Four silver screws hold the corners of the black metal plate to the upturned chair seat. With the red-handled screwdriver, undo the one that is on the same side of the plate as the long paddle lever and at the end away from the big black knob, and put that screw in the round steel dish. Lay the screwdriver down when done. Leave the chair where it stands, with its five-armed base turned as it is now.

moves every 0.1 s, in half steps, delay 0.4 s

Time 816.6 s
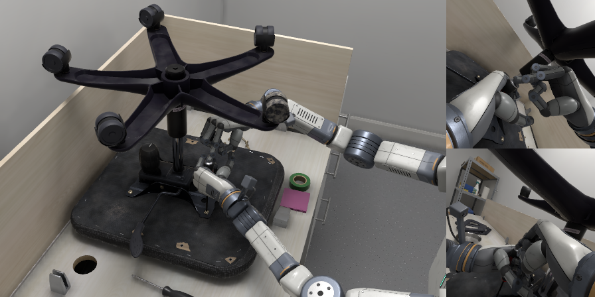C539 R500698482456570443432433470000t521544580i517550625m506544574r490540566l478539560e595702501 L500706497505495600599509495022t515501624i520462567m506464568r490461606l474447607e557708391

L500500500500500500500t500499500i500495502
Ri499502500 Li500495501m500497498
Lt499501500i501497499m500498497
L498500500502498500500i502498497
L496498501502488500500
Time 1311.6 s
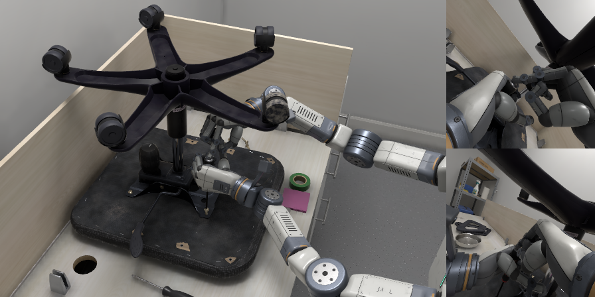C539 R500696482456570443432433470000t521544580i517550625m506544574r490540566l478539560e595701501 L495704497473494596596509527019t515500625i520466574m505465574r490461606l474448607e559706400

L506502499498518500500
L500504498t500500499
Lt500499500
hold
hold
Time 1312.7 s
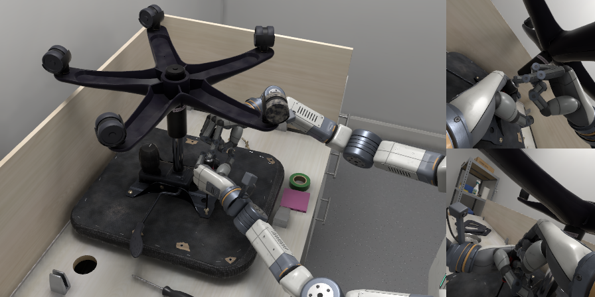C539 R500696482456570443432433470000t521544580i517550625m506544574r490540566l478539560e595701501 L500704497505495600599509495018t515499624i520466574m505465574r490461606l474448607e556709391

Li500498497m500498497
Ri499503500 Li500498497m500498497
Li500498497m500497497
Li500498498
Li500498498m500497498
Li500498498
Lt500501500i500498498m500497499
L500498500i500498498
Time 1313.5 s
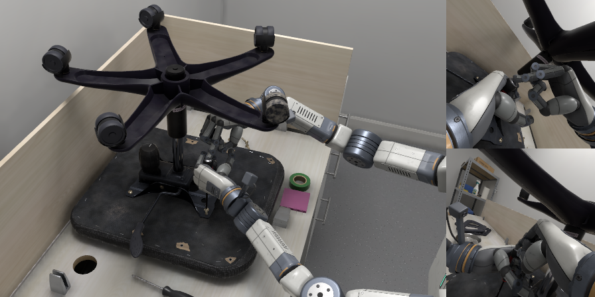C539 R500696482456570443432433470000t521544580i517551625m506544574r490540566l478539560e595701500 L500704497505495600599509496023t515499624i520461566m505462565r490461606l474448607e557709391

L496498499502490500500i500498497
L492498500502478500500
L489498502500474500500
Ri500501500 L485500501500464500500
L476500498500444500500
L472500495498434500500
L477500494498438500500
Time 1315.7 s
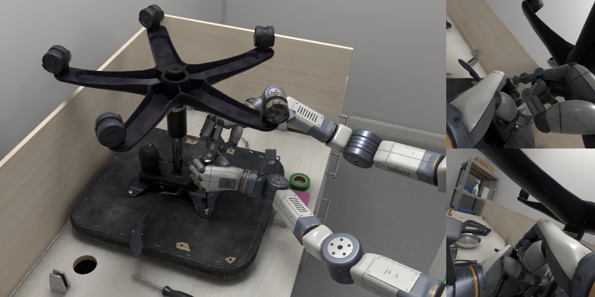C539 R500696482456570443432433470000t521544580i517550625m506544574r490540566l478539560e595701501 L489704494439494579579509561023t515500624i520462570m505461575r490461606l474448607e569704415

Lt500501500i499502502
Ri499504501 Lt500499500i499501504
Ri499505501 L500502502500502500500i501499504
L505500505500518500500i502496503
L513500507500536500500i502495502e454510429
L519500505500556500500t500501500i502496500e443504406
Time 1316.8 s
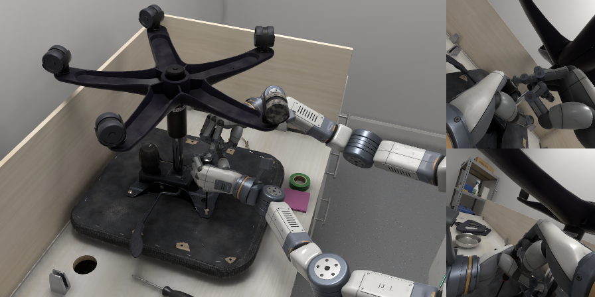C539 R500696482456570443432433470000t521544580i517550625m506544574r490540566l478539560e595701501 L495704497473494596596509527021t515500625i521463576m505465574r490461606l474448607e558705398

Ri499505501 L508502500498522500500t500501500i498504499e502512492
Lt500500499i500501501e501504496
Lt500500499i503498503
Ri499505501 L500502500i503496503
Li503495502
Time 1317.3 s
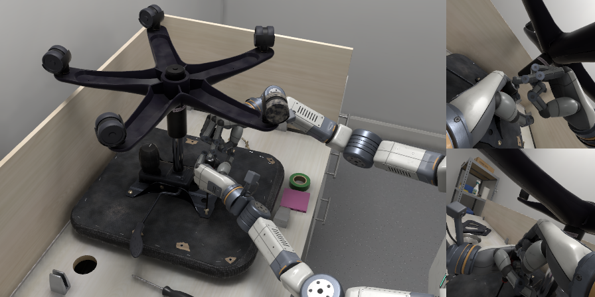C539 R500696482456570443432433470000t521544580i517549625m506544574r490540566l478539560e595701501 L500703497504495600600509496018t515500625i517469571m505465573r490461606l474448607e556707391

L500500500500500500500i502495502
Li501497498m500500494
Li499499495
R500500500 Lt500499500i499500494m500499495
Li498500493m500499495
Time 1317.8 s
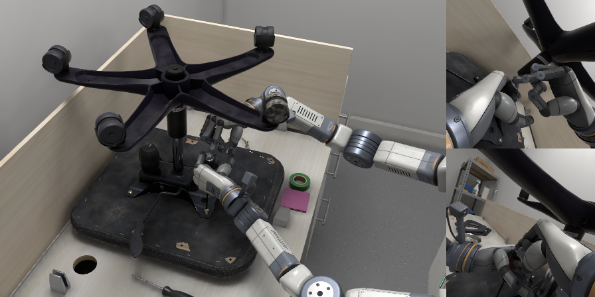C539 R500696482456570443432433470000t521544580i517551625m506544574r490540566l478539560e595701501 L500704497505495600600509495020t515500624i521464575m505465574r490461606l474448607e556708391

Li498500493
R500502500i499503500 Li498500493m500498496
Li499500494
Li500499495m500497498
Ri499502500 Li502498497m500496499
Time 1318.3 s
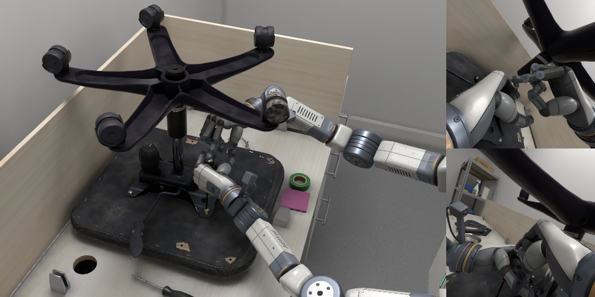C539 R500696482456570443432433470000t521544580i517551625m506544574r490540566l478539560e595701501 L500704497505495600600509496020t515499624i520463569m505465568r490461606l474448607e556707391

hold
hold
L496498501502488500500
L490500500502476500500
L487500501500468500500
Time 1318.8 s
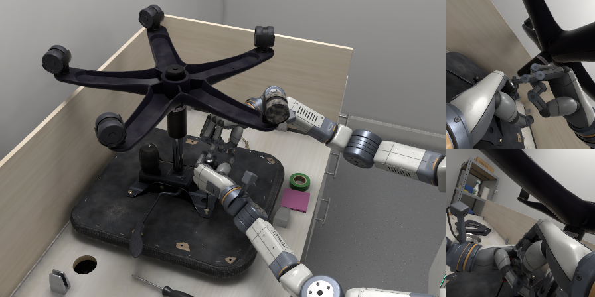C539 R500696482456570443432433470000t521544580i517551625m506544574r490540566l478539560e595702501 L500704497505495600600509496021t515499624i520464567m505463567r490461606l474448607e556707391

Ri499502500 L480500499500454500500
L472500497500436500500
L472502495500434500500
L479502493500444500500
Ri500502500 L483502492500454498500
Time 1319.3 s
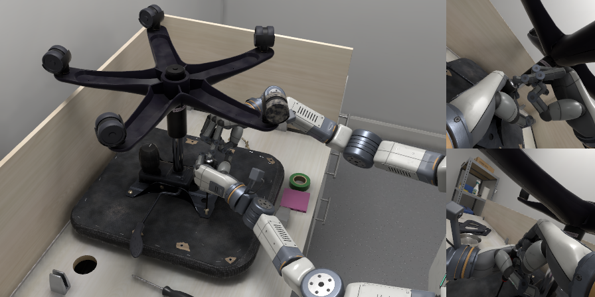C539 R500696482456570443432433470000t521544580i517551625m506544574r490540566l478539560e595702501 L497704497486495599599509514021t515499624i520463567m505462567r490461606l474448607e556705393

R498502500 L491502496500472500500
L496502499500490500500
Ri499503500
hold
Li500502503m500501504
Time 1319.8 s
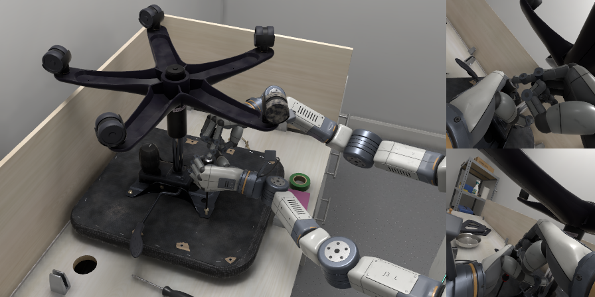C539 R500696482456570443432433470000t521544580i517550625m506544574r490540566l478539560e595701501 L490704495440495580579509560021t515499624i520463566m505462567r490461606l474448607e567704412

Lm500500506
Li500501504m500500507
Ri499504501 Li500501504m500501505
Lt500499500m500502501
Li499501503
Ri499503500 Lt500500501
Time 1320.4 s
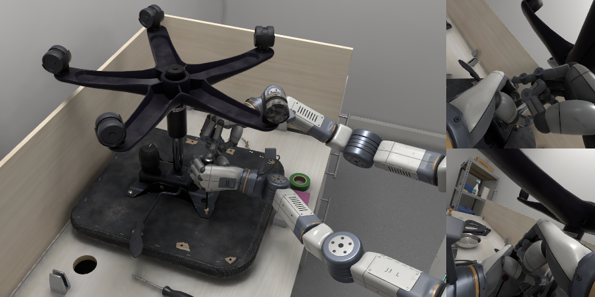C539 R500696482456570443432433470000t521544580i517549625m506544574r490540566l478539560e595701501 L489704494439495579578509561020t515499624i520465569m505463572r490461606l474448607e569703415

hold
Lt500501501
Ri499504501 Lt500501500
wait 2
Ri499503500 L507500504500518500500t500501500
L515498508500538500500
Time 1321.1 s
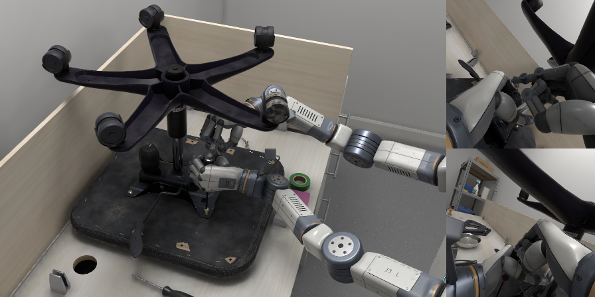C539 R500696482456570443432433470000t521544580i517550625m506544574r490540566l478539560e595701501 L489704494439495579578509561019t515500625i519466574m505465574r490461606l474448607e569703415

L519498505502556500500t500499500
L527500507502570500500t500499500
Ri499502500 L526502504500562502500e470500431
L516502500498542500500t500501500e483496461
L512500501500530500500t500501500e493500480
L511498498502526500500t500500499e499512485
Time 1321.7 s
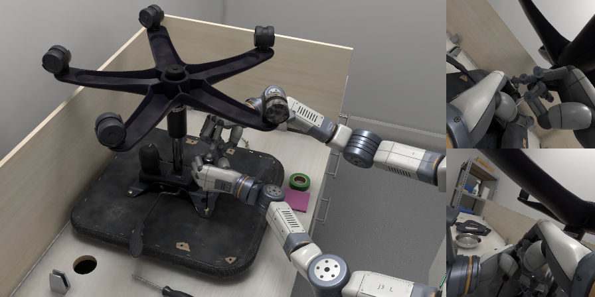C539 R500696482456570443432433470000t521544580i517550625m506544574r490540566l478539560e595701501 L494703497467494594594509534019t515500625i519466574m505465574r490461606l474448607e561706402

L509504498500522500500t500499500e502516492
Ri499503500 L502504499498512500500e503510497
Lt500501500
R500502500 L500500500
Ri499503500 Lt500500499
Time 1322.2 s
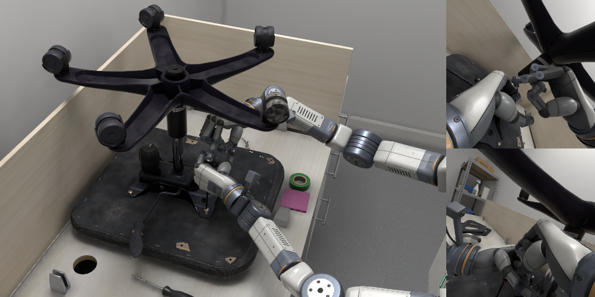C539 R500696482456570443432433470000t521544580i517550625m506544574r490540566l478539560e595701500 L500703497502494600600509499019t515500624i519466574m505465574r490461606l474448607e556707392

Ri499504500 Lt500499500
Li500498497m500500494
hold
Lt500501500i500498497m500499495
Lt500501500i500498497m500498497
Lm500498497
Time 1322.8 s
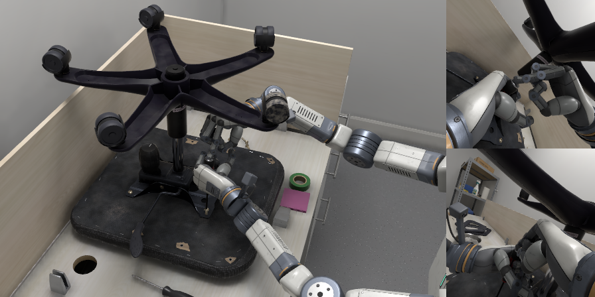C539 R500696482456570443432433470000t521544580i517550625m506544574r490540566l478539560e595701501 L500704497505495600599509495019t515500624i519466573m505465573r490461606l474448607e556708391

Li501498497m500498497
Lt500499500i501498497m500498497
Lt500501500m500497498
Lt500501500i501498498m500497498
Lt500499500i500498498
Lt500499500i500497498m500497498
hold
Lt500502500i499498498
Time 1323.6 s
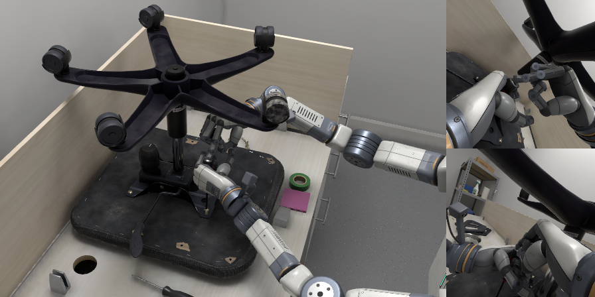C539 R500696482456570443432433470000t521544580i517551625m506544574r490540566l478539560e595701501 L500704497505495600599509496024t515501624i521461566m506462565r490461606l474448607e556708391

L498498500500498500500i499498497m500497499
Ri500502500 L496496501500488500500t500499500
L492498500500478500500
R500502500 L490500500500474502500
Ri499502500 L484498500500462502500
L474498498500440500500
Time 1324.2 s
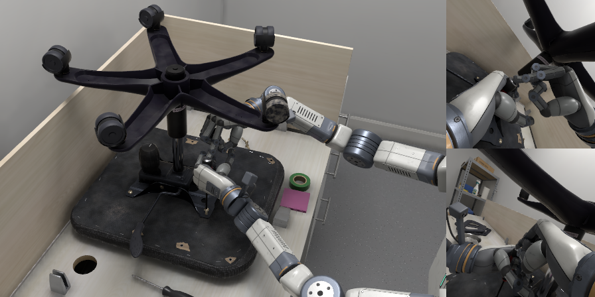C539 R500696482456570443432433470000t521544580i517551625m506544574r490540566l478539560e595701501 L500704497503494600600509498026t515501625i520460565m506461565r490461606l474448607e556708391

L472500495498432500500
L477502494498442500500
L481500493498452500500
L489500495498470500500
hold
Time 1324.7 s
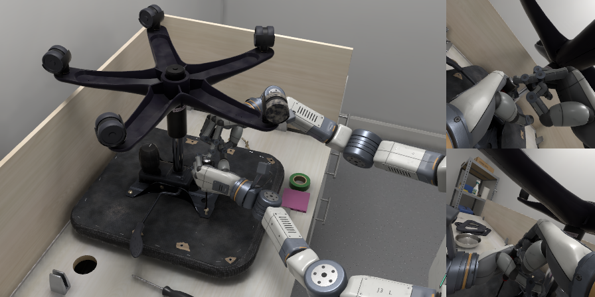C539 R500696482456570443432433470000t521544580i517550625m506544574r490540566l478539560e595701501 L493704496464494593593509536024t515499625i520459565m506461565r490461606l474448607e558705398

L498500500500498500500
L500500500
hold
hold
Lt500501500i500502503m500502504
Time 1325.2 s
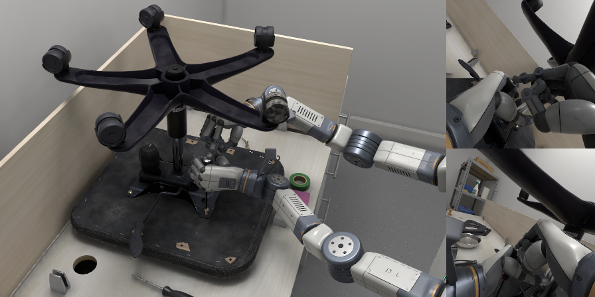C539 R500696482456570443432433470000t521544580i517550625m506544574r490540566l478539560e595701501 L489704494439495579578509561024t515499625i520459565m506461565r490461606l474448607e569703415

Lm500500507
Lt500504499i500502503m500499507
Ri499504500 Lt499503499i500502503m500499507
Lt500499500i500502503m500502503
Li499502503m500503501
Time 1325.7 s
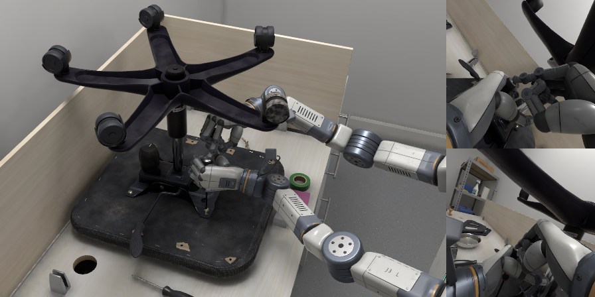C539 R500696482456570443432433470000t521544580i517550625m506544574r490540566l478539560e595701501 L489704494439495579578509562023t515500625i520461567m506462567r490461606l474448607e569703415

Lt500501500i499502503m500503500
Ri499505501 Lt500502500
R499502498 Lt499500500i499502502m500501499
Lt500498500m500501499
Li500501500
Li501500498
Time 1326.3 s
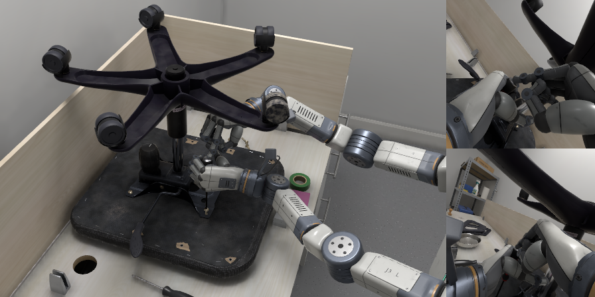C539 R500696482456570443432433470000t521544580i517549625m506544574r490540566l478539560e595701501 L489704494439495579578509561022t515501624i519464572m506464574r490461606l474448607e569703415

L500500502500502500500t500501500i502499497
L505500503500518500500i502498497
Ri499505501 L513500507500538500500t500499500i501498498
L521500505500556500500t500499500i500498499e444508408
L529498507500568502500i499500501e450496410
L526500504500560500500i498501502e469498433
L514502501500534500500t500501500i498502503
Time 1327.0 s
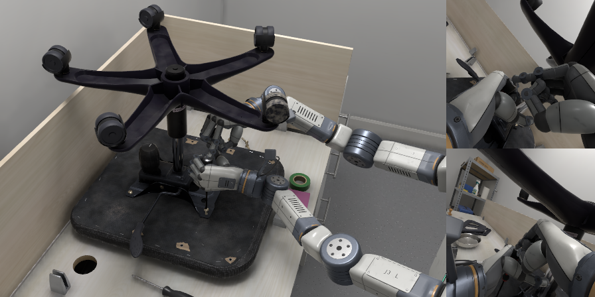C539 R500696482456570443432433470000t521544580i517550625m506544574r490540566l478539560e595701501 L490704495443495582582509557021t515501624i520465571m505465573r490461606l474448607e566704412

Li498502503
Lt500499500
Lt500499500i500501500
L502500500500506500500i501500498
L508500500500518500500t500501500i502499496
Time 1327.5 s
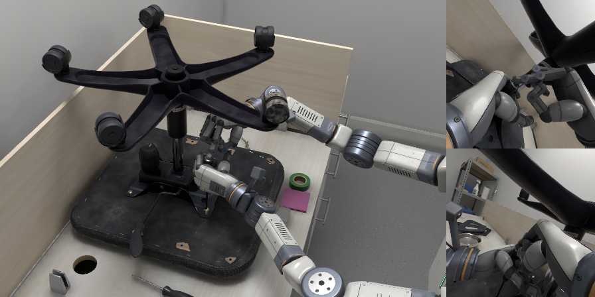C539 R500696482456570443432433470000t521544580i517551625m506544574r490540566l478539560e595701501 L497703497487494599599509513020t515500624i518464572m505465573r490461606l474448607e556705394

Ri499504500 L506500499500516500500i503499496
Lt500501500i503499497
Lt500499500i501499499
L500500500500500500500t500499500i499499501
L502500500500506500500i497500503
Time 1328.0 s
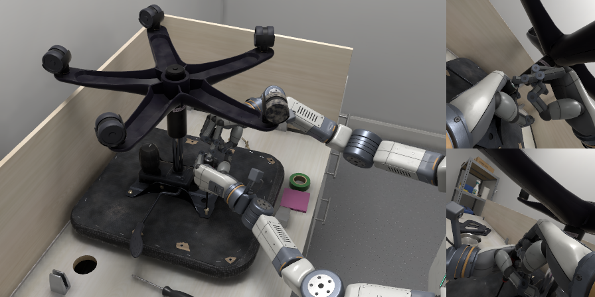C539 R500696482456570443432433470000t521544580i517550625m506544574r490540566l478539560e595701501 L499703497496494600599510504020t515500624i519465572m505465573r490461606l474448607e556706392

L506500499500514500500t500501500i497501504
L505504497498514500500i497501503
Lt500501500i498501502
Lt500499500i499501500
Lt500499500i502501497
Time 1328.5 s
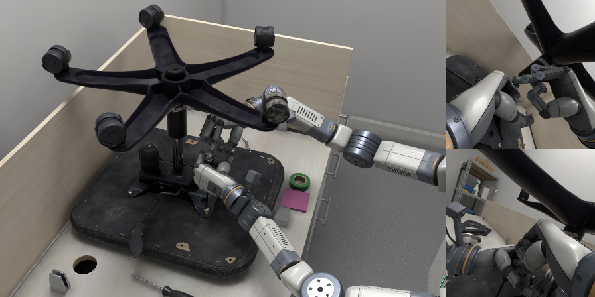C539 R500696482456570443432433470000t521544580i517550625m506544574r490540566l478539560e595701501 L499703497499494600600510501020t515500624i520464571m505465573r490461606l474448607e556707392

Li502501496m500499497
Lt500501500i503500495m500499495
Li503500495m500499495
Lt500500499i503499496m500499495
Lt500499500i502498497m500499495
Li500497499m500499495
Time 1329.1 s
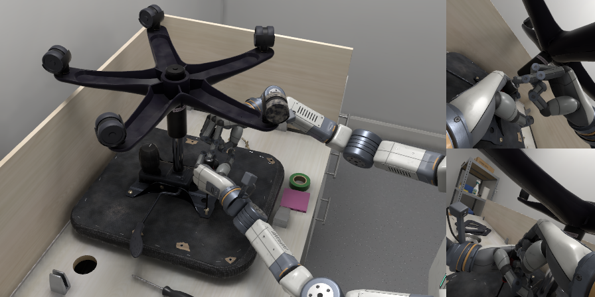C539 R500696482456570443432433470000t521544580i517550625m506544574r490540566l478539560e595701501 L500704496506495600599509495019t515500624i519465572m505465573r490461606l474448607e556708391

Li498496499m500499495
Lt500501500i498496500m500498496
Lt500501500i498496500m500497498
Li498497499m500496500
L500500500i499498497m500495501
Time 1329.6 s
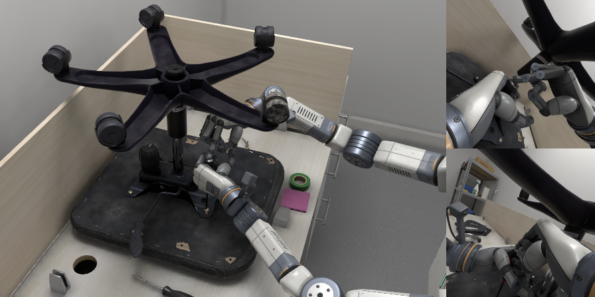C539 R500696482456570443432433470000t521544580i517551625m506544574r490540566l478539560e595701500 L500704497505495600599509495021t515500624i522464567m505464567r490461606l474448607e556708391

hold
Ri500502500 Lt500502500i502500495m500497498
Lt500501500i502500494m500498497
Ri500501500 L500496500502492500500t500499500i502500494m500499496
R500502500 L494496501502482500500t500499500i503500494m499498496
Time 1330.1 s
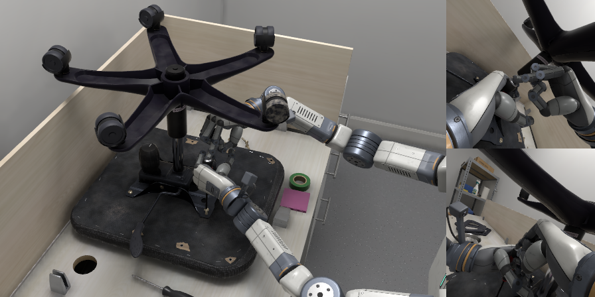C539 R500696482456570443432433470000t521544580i517552626m506544574r490540566l478539560e595701500 L500704497505495600599509495025t515501624i519459568m506461566r490461606l474448607e556708391

L489498502500474500500t499503500
Ri499502500 L485498501500466500500t500503499i501498496m499497498
L478500499500448500500
L472500495500432500500
L475500494498436500500
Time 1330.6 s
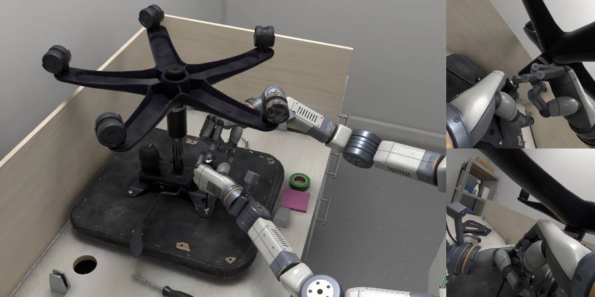C539 R500696481456570443432433470000t521544580i517550625m506544574r490540566l478539560e595701500 L499704497496495600599509504024t515501625i522461563m505462563r490461606l474448607e556706392

L479502493500446500500
L487500493500462500500
L495500497
L498500500500496500500
Ri499504500
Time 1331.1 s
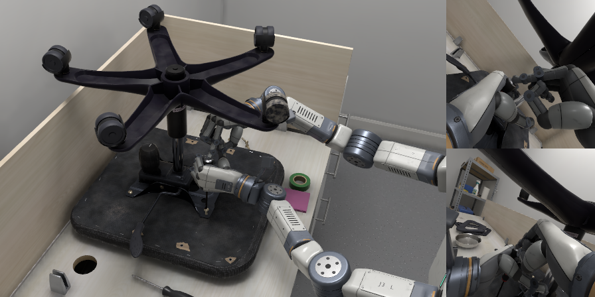C539 R500696482456570443432433470000t521544580i517550625m506544574r490540566l478539560e595701501 L491704495449495586585509552027t515503624i522461563m505462563r490461606l474448607e565704410

hold
Lt500498500i500502503m500500506
Lt500496501i500502504m501500508
Ri499504501
Lt500501500i501502504m501500507
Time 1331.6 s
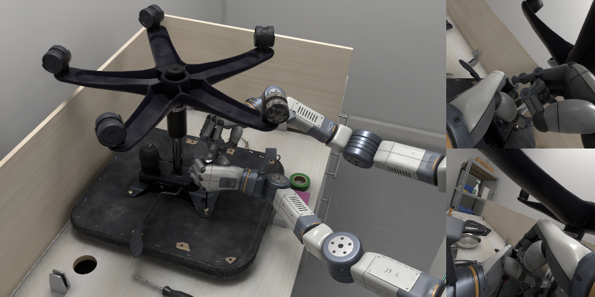C539 R500696482456570443432433470000t521544580i517549625m506544574r490540566l478539560e595701501 L489704494438495579578509562027t515503624i522461563m505462563r490461606l474448607e569703415

Ri499505501 Lm500502503
Lt500501500i500502502m499504501
Lt500498500i499503502m499504500
hold
Li499503501
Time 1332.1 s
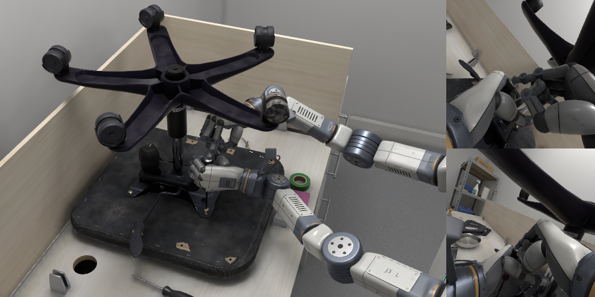C539 R500696482456570443432433470000t521544580i517550625m506544574r490540566l478539560e595701501 L489704494439495579578509562022t515501624i522464568m506462572r490461606l474448607e569703415

Lt500501500i499503502m500501500
Lt500501500i498502502
Lt499500500i499502503
Lt500499500i499501503
L503500503500510500500i501500503
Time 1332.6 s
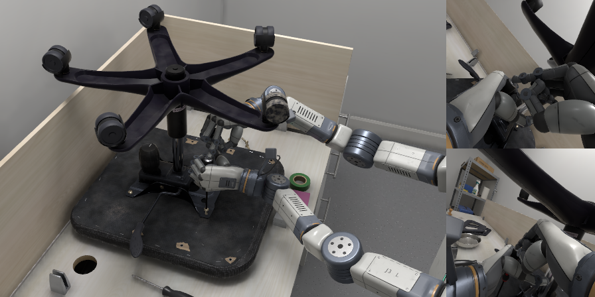C539 R500696482456570443432433470000t521544580i517550625m506544574r490540566l478539560e595701501 L489704494439495579578509561017t515500624i521468571m505467573r490461606l474448607e569703415

L509500506500530500500i502499502
L515500506500550500500i503497499e445510412
L525500506500566500500i501498498m500499500e448502403
L528500505500566500500i499498498e462498421
L516502502500540500500i497499499m501498501e483500459
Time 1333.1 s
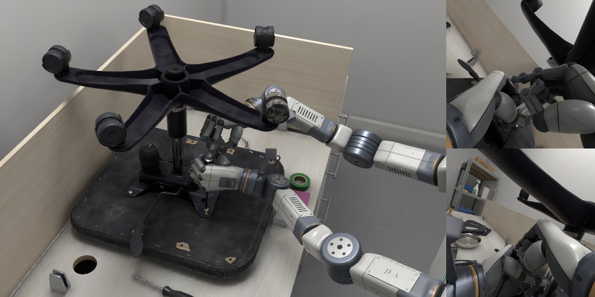C539 R500696482456570443432433470000t521544580i517550625m506544574r490540566l478539560e595701501 L490704495441495581580509559016t515500624i520470576m505467573r490461606l474448607e567704413

L506502501i498499499e495498488
Li498499499
Li498499499
L500500500500502500500
L506500499500514500500i500500501
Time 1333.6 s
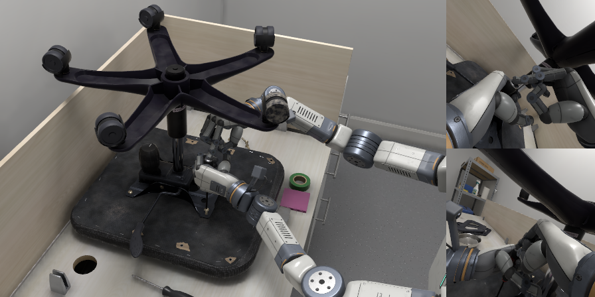C539 R500696482456570443432433470000t521544580i517551625m506544574r490540566l478539560e595701501 L497703497485495599598509516018t515500624i521467574m505466573r490461606l474448607e556705394

L510500500502524500500i502502502
L512500501502528500500
L508504500498522500500i502502501
Li502502500e499502496
Li502501498
